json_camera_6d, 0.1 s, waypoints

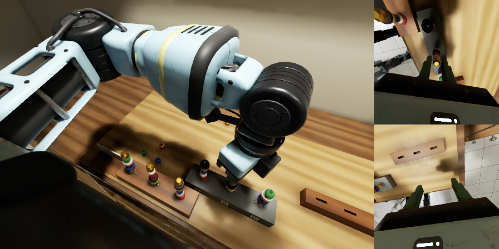R 401 197 232, -1 68 73, 89 34 -31, 70. L 110 109 352, 0 67 74, 79 -45 40, 24. Base. Camera 1266, 0 -68 -74
{"right": {"position": [0.401, 0.197, 0.232], "rotation": [0.457, -0.650, 0.607, 0.890, 0.339, -0.306], "gripper": 0.070}, "left": {"position": [0.110, 0.109, 0.352], "rotation": [-0.607, -0.588, 0.535, 0.795, -0.453, 0.404], "gripper": 0.024}, "base": [0.000, 0.000, 0.000]}

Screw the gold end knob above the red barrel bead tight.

{"right": {"position": [0.400, 0.197, 0.232], "rotation": [0.457, -0.651, 0.607, 0.890, 0.339, -0.306], "gripper": 0.070}, "left": {"position": [0.109, 0.108, 0.352], "rotation": [-0.068, -0.739, 0.670, 0.998, -0.050, 0.045], "gripper": 0.000}, "base": [0.000, 0.000, 0.001]}
